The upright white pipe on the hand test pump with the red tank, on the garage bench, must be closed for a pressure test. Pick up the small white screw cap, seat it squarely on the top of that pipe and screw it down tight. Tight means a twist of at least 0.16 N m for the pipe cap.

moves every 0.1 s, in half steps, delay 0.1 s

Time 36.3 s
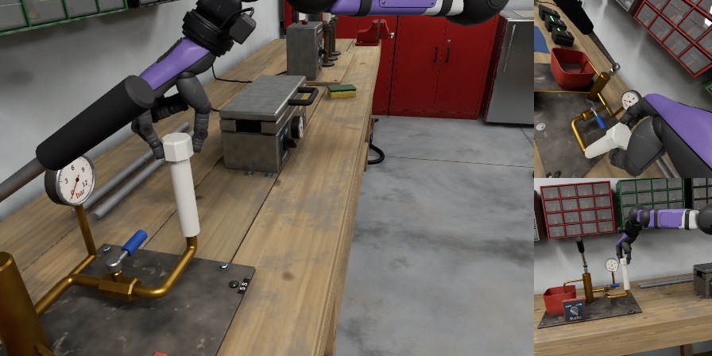C528 R465551378500600499401500487031t513519622i524566623m507564623r492529570l484530560e570511411

R498500498502550500500r500499496l500500498
R500498498502556500500t507528492r500500496
R500498498502556500500
R500498500502546500500t511528492r500500497l500501499
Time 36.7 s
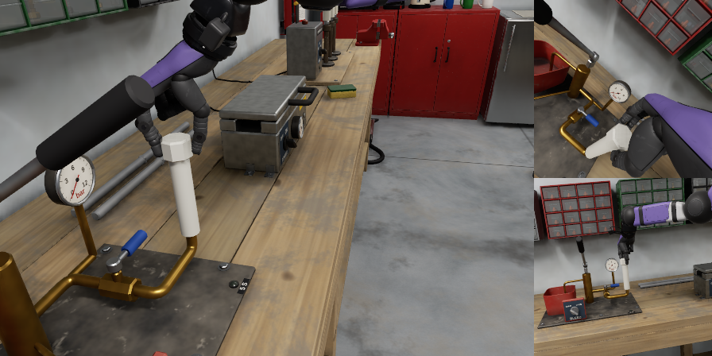C528 R465551378500600499403500524030t510519622i524565622m507564623r492528566l484530557e568501400

R500498500502532500500
R500498500502518500500t514528492i498490498m498485494r500500497
R500498498
hold
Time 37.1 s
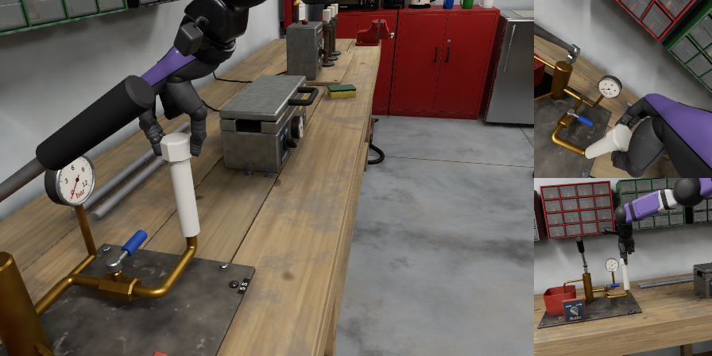C528 R465551378500600499409500542030t509519621i524564623m507564623r492528564l483531556e564488394

Rt515529491
Rt513523494i498492498m499488495
Rt505509499i499497500m500495499r500500499
R500498498500500500500t499499500i500501500m500501500r500500501
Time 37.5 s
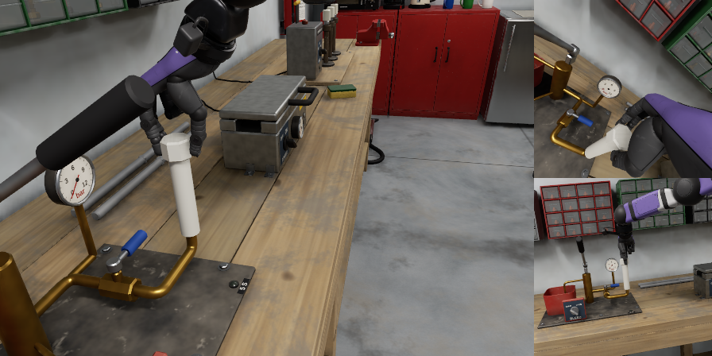C528 R465551378500600500409500542031t510519622i524565623m506564623r492528564l483531556e564487394

R500498498500492500500t500498500i500502500m500502500r499500500
R500500498500482500500t500497500i500503500m500503500r500500499
R500500498500468500500t501496500i500504500m500504500r500500499
R500500498500454500500t503494500i500511500m500514499r500500503l500500502
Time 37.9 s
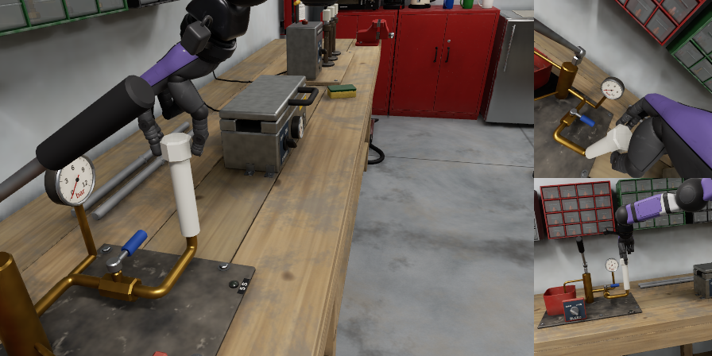C528 R465551378500600500406500533037t509516622i524568623m506568623r492528565l483531556e565492395

R502502500500446500500t504498500i500510500r499502509l499500508
R502500500500446500500t504502500m500508500l499501511
R500500500500454500500i500503500r500501505l500501507
R498500500498462500500t502502500i500495500m500497500r500502506l500501508
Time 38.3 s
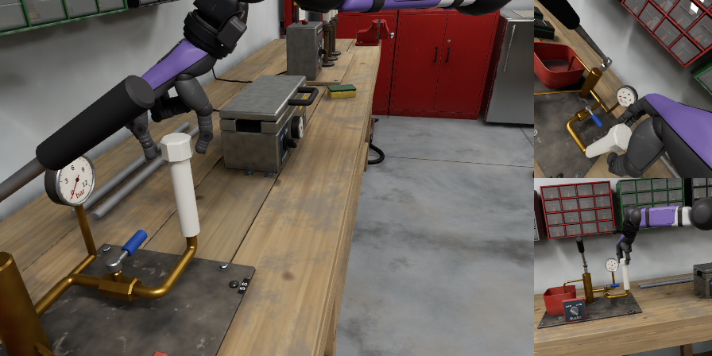C528 R465551378500600501400500496050t513514622i524578623m506580623r491530573l482531565e570507404

R498500500498466500500t501504500m500495500
R500500502498470500500t501505500i500493500m500495500l500501504
R500500498498476500500i500493500m500495500
R498500498498482500500t500498500i500493500m500495500
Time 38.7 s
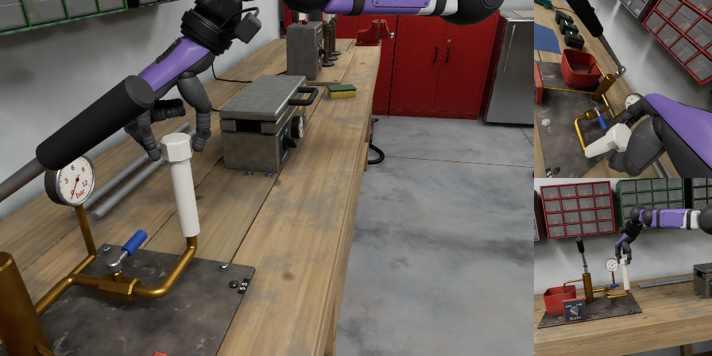C528 R465551378500600500404500472041t515517622i524572623m506575623r492532578l482532570e569511413

R498500500498490500500i500493500m500495500
Ri500493499m500495500
R498500500500506500500i499498500m500495500
R500500500500512500500m500495500
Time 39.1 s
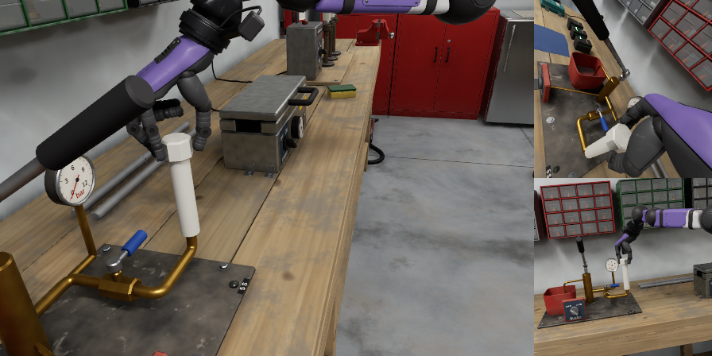C528 R465551377500600500406500467038t515515622i525566623m506569623r492532579l482532570e568511416

R500500500500518500500m500495500
R500500502500522500500m500495500
R500500500500524500500t501510499i499492499m500496499r500499498
R500502502500526500500t501520496i499488497m500492496r500499496l501499497
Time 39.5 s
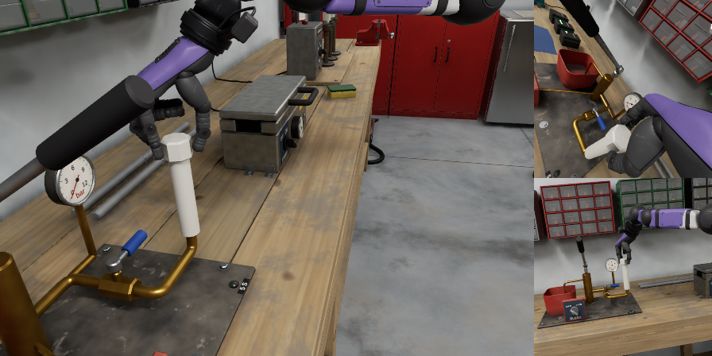C528 R464550377500600499402500482035t515516622i524566623m506565624r492532578l482532570e570510411

R500502502502530500500t502527493i498484496m500487494l501499496
R502502504502534500500r500499496l502499496
R500500504502536500500t505525493m499487494r500499496l502499496
R500502506500534500500t508525493r500499496l501500496
